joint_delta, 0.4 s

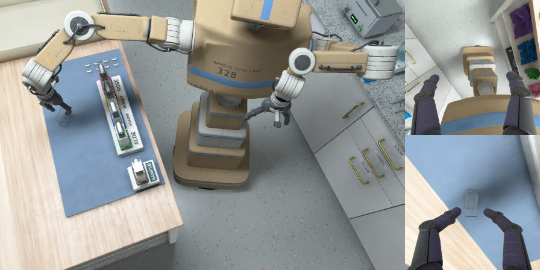R joints -26 107 -13 63 -59 31 -8, 213 -718 100, -1 1 -100, 15 99 0, 43, tips 0 -30 146, 0 30 147. L joints 138 10 -96 114 -69 43 -70, 270 84 311, 0 0 -100, 0 -100 0, 126, tips 0 75 146, 0 -74 147. Torso joints 543. Base. Camera 771 -207 1269, -40 6 -91, -6 99 10

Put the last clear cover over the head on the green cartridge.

R465491520491521498516501t500500500i500500500 L500499500499500500500500 B500500500
